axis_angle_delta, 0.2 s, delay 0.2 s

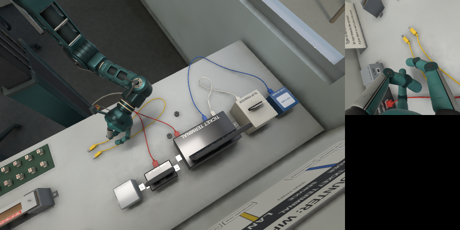R 60 -389 99, -60 -18 -78, 69 36 -62, 28, tips 0 30 106, 16 9 152, -16 9 153. Base. Camera 202 -677 798, 15 34 -93, 87 -49 -5

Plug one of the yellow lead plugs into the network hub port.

position: -4.1 2.0 -2.9; rotation: -0.43 -0.25 -0.87 11.6; thumb: 0.0 0.0 -0.1; index: 0.0 0.0 0.0; middle: 0.0 0.0 0.0
base: 0.0 0.0 0.0
